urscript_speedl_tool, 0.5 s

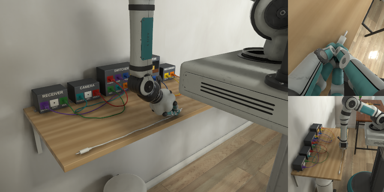R 129 398 811, 54 66 52, 51 23 -82, 3, tips 0 -10 151, 7 -4 151, 10 5 152, 0 7 150, -4 -1 149. Base. Camera 1336, 0 38 93, 100 -1 0

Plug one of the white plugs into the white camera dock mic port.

speedl(in_tool([0.000, 0.000, 0.000, 0.00, 0.00, 0.00]), a=5)
rq_move(230)
set_thumb([0.000, -0.011, 0.011])
set_index([0.019, -0.007, 0.019])
set_middle([0.011, 0.017, 0.016])
set_ring([-0.010, 0.016, 0.018])
set_little([-0.018, -0.006, 0.016])
set_base([0.000, 0.000, 0.000])
